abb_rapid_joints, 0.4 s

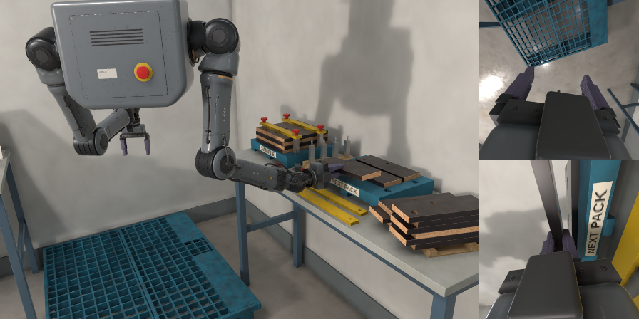R joints -16 -8 41 86 19 20 97, 285 -637 964, 50 -86 0, -7 -4 -100, 18. L joints 16 -1 -5 86 3 -102 2, 525 214 977, 0 0 -100, 0 -100 0, 94. Torso joints 612. Base. Camera -1071 -361 1501, 94 7 -34, 6 -100 -5
T_ROB_R: MoveAbsJ [-16.3,-8.5,41.2,85.8,19.2,19.7,96.9], vmax, fine, tool0;
T_ROB_R: g_MoveTo 17.6;
T_ROB_L: MoveAbsJ [16.5,-0.7,-4.8,85.9,3.2,-102.3,1.6], vmax, fine, tool0;
T_ROB_L: g_MoveTo 94.0;
Set_torso [612.0];
Set_base [0.0,0.0,0.0];

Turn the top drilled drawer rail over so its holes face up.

T_ROB_R: MoveAbsJ [-13.1,-7.1,43.0,78.0,18.0,24.6,101.2], vmax, fine, tool0;
T_ROB_R: g_MoveTo 8.7;
T_ROB_L: MoveAbsJ [16.5,-0.7,-4.7,85.8,3.2,-102.3,1.6], vmax, fine, tool0;
Set_base [-0.1,-0.1,0.0];
